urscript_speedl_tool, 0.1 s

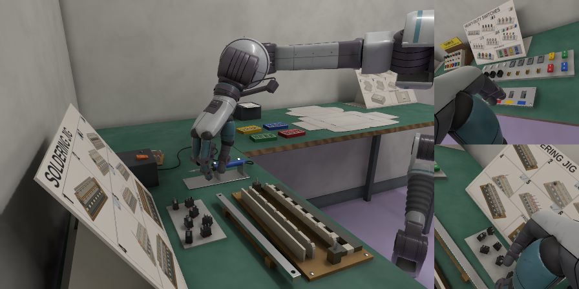R -13 271 620, 0 100 0, -67 0 -74, 11, tips 22 36 153, 23 80 154, 9 54 93. L 443 141 330, 0 100 0, 52 0 85, 119, tips 22 14 152, 30 -130 154, 6 -130 154. Camera 1174, -1 32 95, 100 3 0

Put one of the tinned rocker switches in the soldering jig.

speedl(in_tool([-0.069, 0.135, 0.062, 0.00, 0.00, 0.00]), a=5) # right
rq_move(232) # right
set_thumb([0.000, 0.000, 0.000]) # right
set_index([0.000, 0.000, 0.000]) # right
set_middle([0.000, 0.000, 0.000]) # right
speedl(in_tool([0.001, 0.000, 0.000, 0.00, 0.00, 0.00]), a=5) # left
rq_move(0) # left
set_thumb([0.000, 0.000, 0.000]) # left
set_index([0.000, 0.000, 0.000]) # left
set_middle([0.000, 0.000, 0.000]) # left
